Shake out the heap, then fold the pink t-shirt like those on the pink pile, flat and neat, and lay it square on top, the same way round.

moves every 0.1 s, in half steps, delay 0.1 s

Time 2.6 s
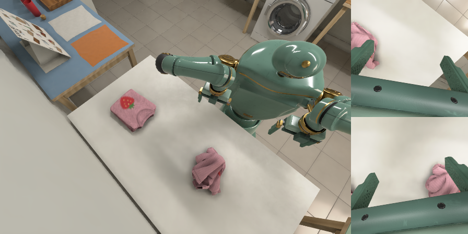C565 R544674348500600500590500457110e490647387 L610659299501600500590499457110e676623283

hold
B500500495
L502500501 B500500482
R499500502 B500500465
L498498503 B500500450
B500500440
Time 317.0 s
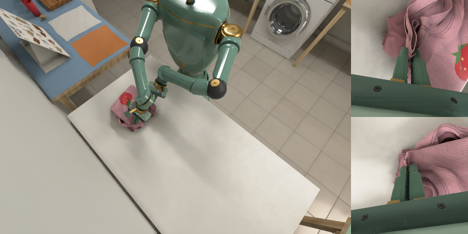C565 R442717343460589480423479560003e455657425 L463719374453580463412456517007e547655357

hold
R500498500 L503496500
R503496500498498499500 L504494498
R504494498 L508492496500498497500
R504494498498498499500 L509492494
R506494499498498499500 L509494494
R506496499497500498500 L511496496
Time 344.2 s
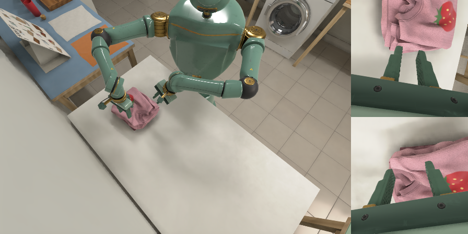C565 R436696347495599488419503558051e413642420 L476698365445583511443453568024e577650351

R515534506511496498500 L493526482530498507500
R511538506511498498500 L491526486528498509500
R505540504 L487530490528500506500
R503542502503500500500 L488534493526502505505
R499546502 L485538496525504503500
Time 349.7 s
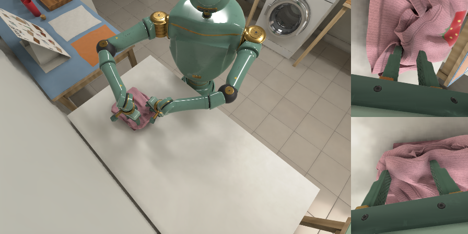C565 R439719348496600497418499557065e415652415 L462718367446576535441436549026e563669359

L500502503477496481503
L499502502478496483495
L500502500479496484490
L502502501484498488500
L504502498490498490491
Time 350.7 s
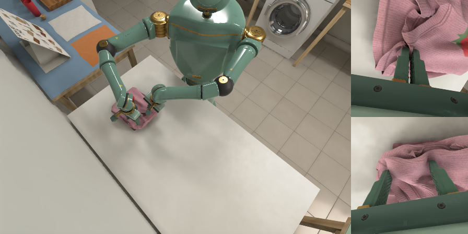C565 R439719348496600497418498557062e415652415 L463719366461591513429462559005e555656361

L504500498
hold
hold
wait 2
L502496501
L503492500
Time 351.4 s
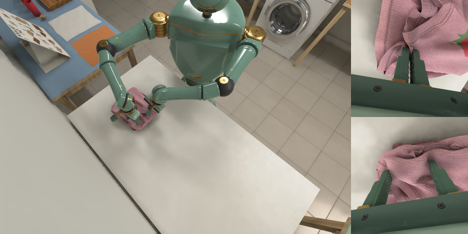C565 R439719348496600497418498557062e415652415 L464719366461591513429462559005e556656361

L503486500
L504484501500500500495
L507484500502500504500
L509486502504500511500
L510488503505500514500
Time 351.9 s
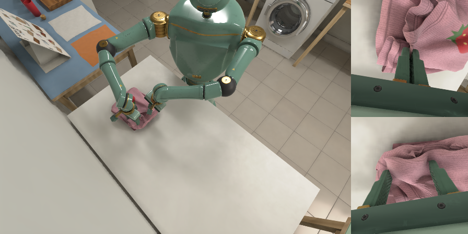C565 R439719348496600497418498557062e415652415 L465715366458590514431458559003e559655359

L510488503505500514500
L510488503504502511500
L508492503504502508500
L505496504504500505500
hold
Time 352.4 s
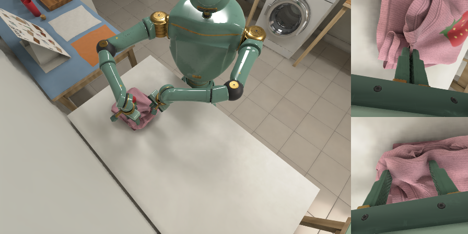C565 R439719348496600497418498557062e415652415 L467713366451585517435451558003e565657356

hold
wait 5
L503498502500500503500
L508496503
L511496506502500504500
L512496507502500507500
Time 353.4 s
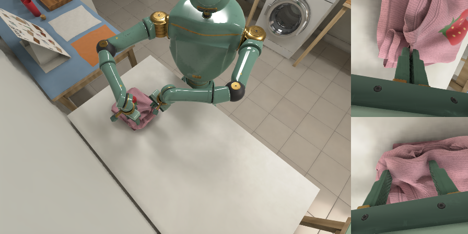C565 R439719348496600497418498557062e415652415 L468713367449584518436449557003e567657355

L512496507502500507500
L514496508502502507500
L514498508502500507500
L514500508504500508500
L514502508504500508500
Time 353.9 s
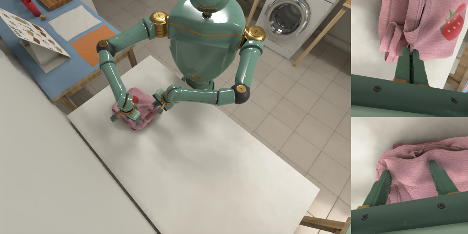C565 R439719348496600497418498557062e415652415 L472713369443580520440443556003e574660352

L512502507502500507500
L511502506501500506500
L506504505502502504500
L505502504
hold
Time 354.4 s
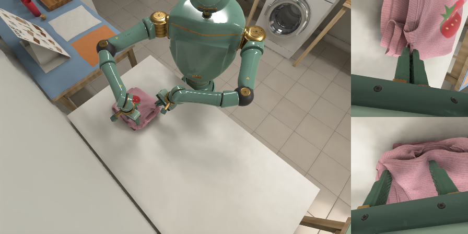C565 R439719348496600497418498557062e415652415 L474714370440577521443439555003e578662352

hold
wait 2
L499502502500500503500
L496506502501498506500
L494510501502498507500
L494512501504500508500
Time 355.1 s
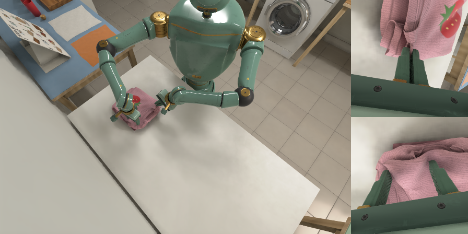C565 R439719348496600497418498557062e415652415 L473714370438575521444438554003e579665352

L494512501504500511500
L496514502503500510500
L498512503502500507500
L499508502
L499504502500500503500
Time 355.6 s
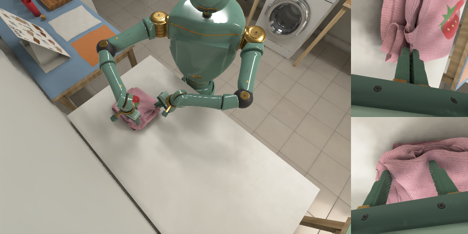C565 R439719348496600497418498557062e415652415 L472718371433570524448433553003e580670353

hold
hold
L500498500
hold
L500498500500500500515
L499498504500500500509
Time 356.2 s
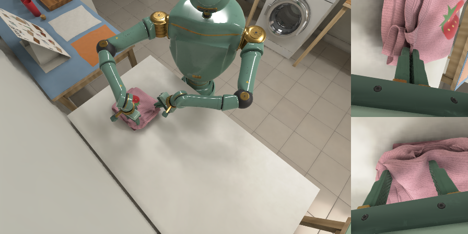C565 R439719348496600497418498557062e415652415 L472718371432569524449432552003e580671353

L499496504500500500503
L500494503
L504492501500500500508
L511490496
L517488490
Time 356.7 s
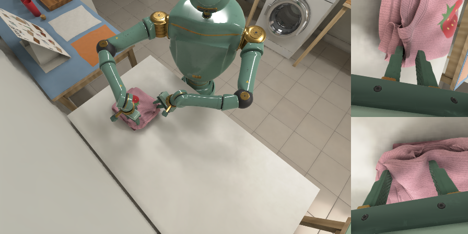C565 R439719348496600497418498557062e415652415 L472717371432569524449432552022e580670353

L525482486
L528478486
L516484492
hold
L500500500
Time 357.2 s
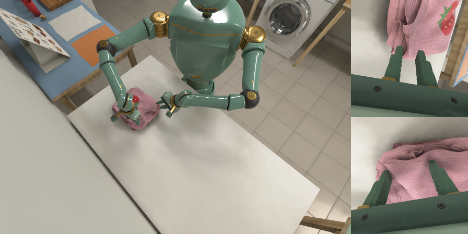C565 R439718348496600497418498557062e415652415 L478713368432569524449432552022e586668351

hold
hold
hold
R500488500 L504488501494496498504
R500474500500500500497 L509478502491494496500
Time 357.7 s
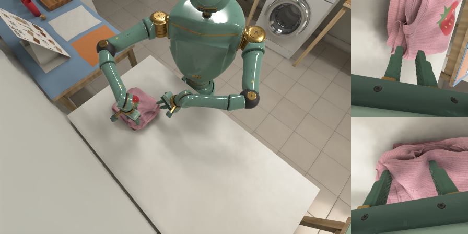C565 R439718348496600497418498557062e415651415 L478713368432570523448432552022e586667351

R502456501500500500496 L514466501485492494500
R500446503 L518458499480488490504
R499446502 L518458496478488489500
R500452500 L515462496481488488500
R502458497497496500500 L513468492484488488500
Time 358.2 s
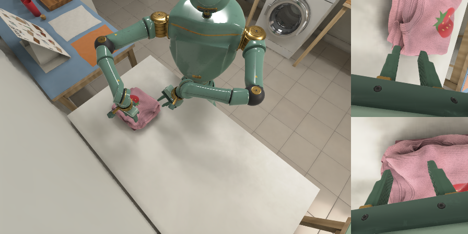C565 R439706348496600497418498557058e415645416 L482703367436577505438446557030e586652349

R505462494493492502500 L510472490488486486504
R507464490492490504500 L510474490489486484500
R512466487492490504503 L510474490488486486500
R517466480490490503500 L510474487490484487500e479444512
R522468477490490503494 L509476484491484486503e478448513
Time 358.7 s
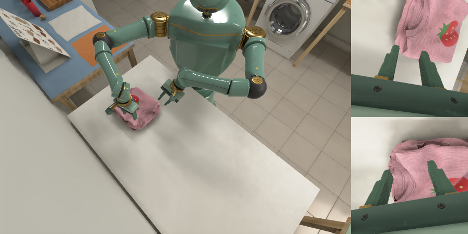C565 R440697346494599491414500551059e415641416 L484697364446583489426459554034e582642350

R526470472492490504500 L509476484491486486500
R531470465492488504500 L509478484491486486500
R536472462490488503500 L508478483489484484500
R540474460490490503497 L505480484488486486504
R543476455490490503500 L504480481490486487500
